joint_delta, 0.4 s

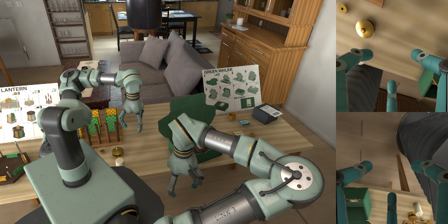R joints 119 33 -88 135 -93 103 118, 298 -114 997, 0 0 -100, -66 75 0, 73, tips 0 -45 146, 38 22 146, -39 22 147. L joints 117 57 -100 118 -108 118 40, 397 282 978, -5 -1 -100, 94 34 -5, 71, tips 0 43 147, 38 -22 146, -37 -22 146. Torso joints 261. Base. Camera -61 -410 1605, 58 59 -56, 72 -70 1

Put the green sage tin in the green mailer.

R500500500500500500500501t500500500i500500500m500500500 L598607382403423582073502t500501500i500500500m500500500 B500500500
